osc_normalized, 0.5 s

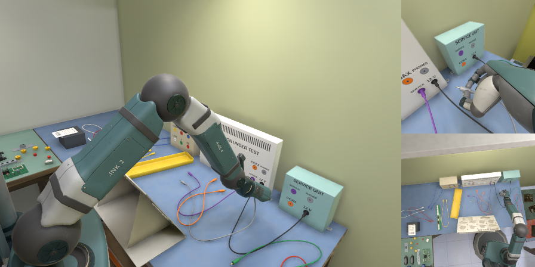R 687 161 117, 32 64 -70, 74 -63 -24, 0, tips 17 35 106, 19 55 108, 6 45 62. Base. Camera 157 -439 720, 39 81 -43, 91 -41 5

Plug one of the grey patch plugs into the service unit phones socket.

[0.366, -0.456, 0.013, 0.204, 0.228, -0.443, 1.00, 0.003, 0.012, -0.005, 0.001, -0.012, -0.006, 0.000, 0.000, 0.000, 0.000, 0.000, 0.000]
